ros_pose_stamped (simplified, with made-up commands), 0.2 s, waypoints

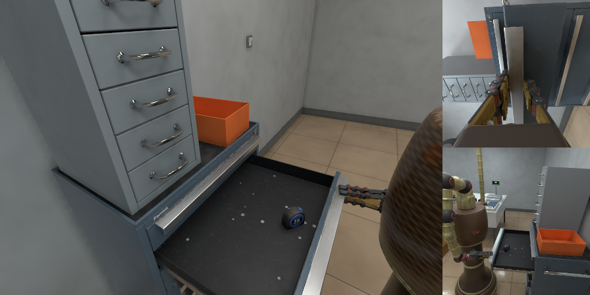R 337 55 64, 54 84 2, 2 1 -100, 23. Camera -155 561 606, 86 -14 -49, -19 -98 -6
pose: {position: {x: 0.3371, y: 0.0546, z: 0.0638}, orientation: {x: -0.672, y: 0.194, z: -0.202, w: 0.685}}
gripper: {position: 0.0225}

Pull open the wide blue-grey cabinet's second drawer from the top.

pose: {position: {x: 0.3380, y: 0.0526, z: 0.0645}, orientation: {x: -0.676, y: 0.201, z: -0.203, w: 0.679}}
gripper: {position: 0.0497}
